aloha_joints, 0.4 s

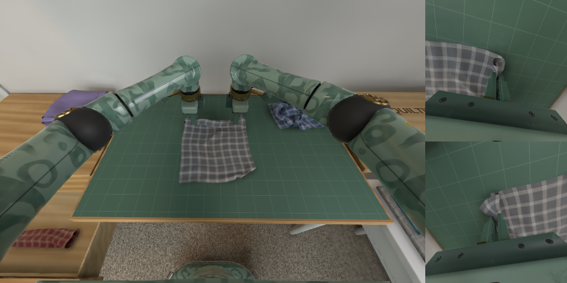R joints 89 11 -83 57 107 -103 -12, 632 -89 846, 6 0 -100, -100 0 -6, 8. L joints 83 8 -71 57 99 -111 -10, 630 74 845, 7 0 -100, 100 -1 7, 3. Torso joints 254. Base. Head 0 52. Camera 178 0 1282, 62 0 -78, 0 -100 0
[1.457, 0.146, -1.232, 1.000, 1.727, -1.931, -0.168, 0.03, 1.562, 0.199, -1.444, 1.002, 1.870, -1.793, -0.210, 0.08, 0.254, 0.000, 0.000, 0.000, 0.002, 0.901]

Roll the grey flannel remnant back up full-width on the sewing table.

[1.379, 0.305, -1.285, 1.409, 1.443, -1.786, 0.010, 0.00, 1.525, 0.366, -1.503, 1.426, 1.532, -1.617, 0.013, 0.05, 0.254, 0.000, 0.000, 0.000, 0.002, 0.902]
